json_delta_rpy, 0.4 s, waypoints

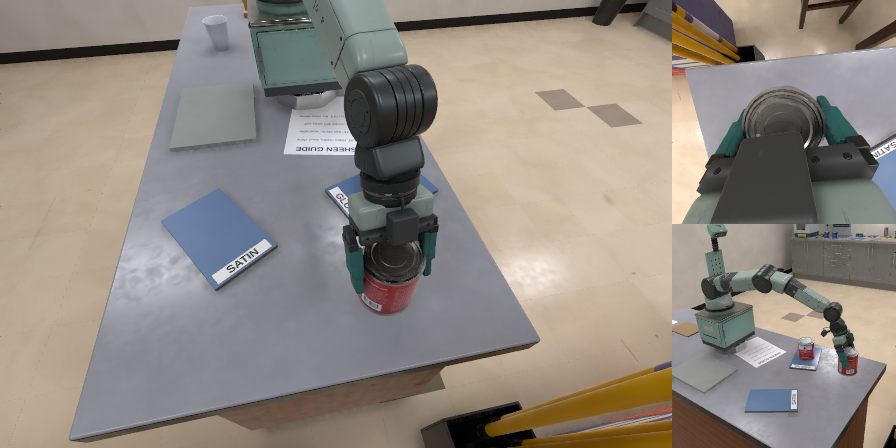R 734 35 1062, 36 3 -93, 9 -100 0, 89. Camera 933 -80 1449, -61 11 -79, 19 98 0

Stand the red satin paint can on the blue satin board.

{"arm": {"position": {"x": -88.0, "y": -118.1, "z": 2.8}, "rotation": {"roll": -0.3, "pitch": -0.2, "yaw": -11.6}, "grip": 0.72}}
